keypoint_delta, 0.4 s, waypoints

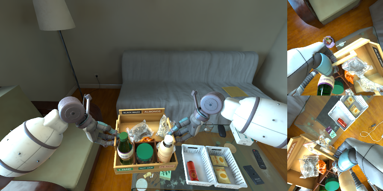R 136 538 412, -88 48 -8, 48 88 2, 4, tips 20 52 151, 29 75 154, 5 78 154. L -130 535 394, 88 47 6, 47 -88 4, 6, tips 22 -49 152, 31 -74 153, 7 -76 153. Base. Head 8 36. Camera 1541, 0 59 81, 100 0 0

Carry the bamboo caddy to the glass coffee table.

R505495500502502501498494501t507526488i500481493m500487495 L496495498498503502504494503t504475490i499521491m499514493 B513492504
